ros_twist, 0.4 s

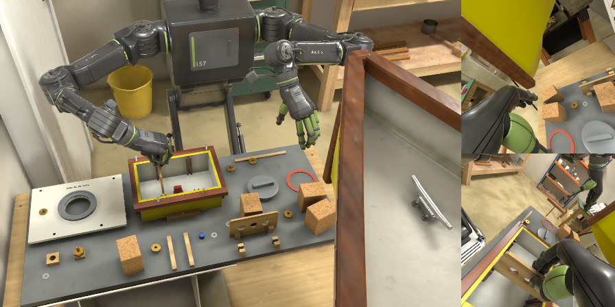R 448 -240 178, -1 7 -100, -5 100 7, 0, tips 15 39 124, 23 54 125, 6 53 125, -10 43 56, -22 42 51. L 495 136 252, 1 0 -100, -95 -32 -1, 96, tips 15 12 123, 21 -106 124, 4 -106 125, -13 -107 122, -28 -104 102. Base. Camera 1369 -256 1095, -69 17 -70, 23 97 1

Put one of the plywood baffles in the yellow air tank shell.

right_twist: {linear: {x: 0.002, y: 0.000, z: -0.022}, angular: {x: 0.00, y: 0.01, z: 0.01}}
right_gripper: {position: 0.000}
right_thumb: {thumb_x: 0.000, thumb_y: 0.000, thumb_z: 0.000}
right_index: {index_x: 0.000, index_y: 0.000, index_z: 0.000}
right_middle: {middle_x: 0.000, middle_y: 0.000, middle_z: 0.000}
right_ring: {ring_x: 0.000, ring_y: 0.000, ring_z: 0.000}
right_little: {little_x: 0.000, little_y: 0.000, little_z: 0.000}
left_twist: {linear: {x: 0.000, y: 0.000, z: 0.000}, angular: {x: 0.00, y: 0.00, z: 0.00}}
left_gripper: {position: 0.096}
left_thumb: {thumb_x: 0.000, thumb_y: 0.000, thumb_z: 0.000}
left_index: {index_x: 0.000, index_y: 0.000, index_z: 0.000}
left_middle: {middle_x: 0.000, middle_y: 0.000, middle_z: 0.000}
left_ring: {ring_x: 0.000, ring_y: 0.000, ring_z: 0.000}
left_little: {little_x: 0.000, little_y: 0.000, little_z: 0.000}
cmd_vel: {linear: {x: 0.000, y: 0.000}, angular: {z: 0.000}}
